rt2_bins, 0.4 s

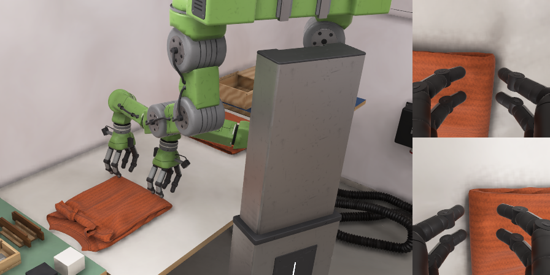R 329 168 865, -5 12 -99, -44 89 13, 40, tips 19 -28 146, 18 28 147, -18 28 147, -18 -28 147. L 501 254 867, -2 4 -100, 44 -90 -5, 40, tips 18 28 147, 18 -28 146, -18 -28 147, -18 28 146. Base. Camera -988 752 1776, 78 -44 -44, -46 -89 6

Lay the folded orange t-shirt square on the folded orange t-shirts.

0 128 130 127 129 129 125 174 128 128 128 128 128 128 128 128 128 128 128 128 128 128 125 129 128 126 175 128 128 128 128 128 128 128 128 128 128 128 128 128 128 128
